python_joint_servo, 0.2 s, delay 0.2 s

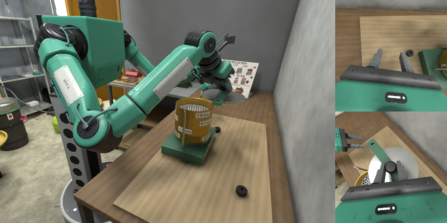R joints 52 33 -31 103 -116 84 -4, 684 -167 292, 47 51 -72, 73 -68 0, 29. L joints 36 23 -34 102 -147 73 11, 701 113 138, 62 -35 -70, -49 -87 0, 48. Torso joints 680. Base. Camera 610 -815 467, -19 89 -41, 98 22 3
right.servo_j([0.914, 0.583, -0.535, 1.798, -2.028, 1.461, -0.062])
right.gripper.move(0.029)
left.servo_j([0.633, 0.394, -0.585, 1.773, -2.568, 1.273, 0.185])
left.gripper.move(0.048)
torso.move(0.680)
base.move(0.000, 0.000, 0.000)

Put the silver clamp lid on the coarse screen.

right.servo_j([0.822, 0.625, -0.514, 2.029, -2.047, 1.499, 0.080])
right.gripper.move(0.000)
left.servo_j([0.635, 0.394, -0.585, 1.772, -2.568, 1.274, 0.185])
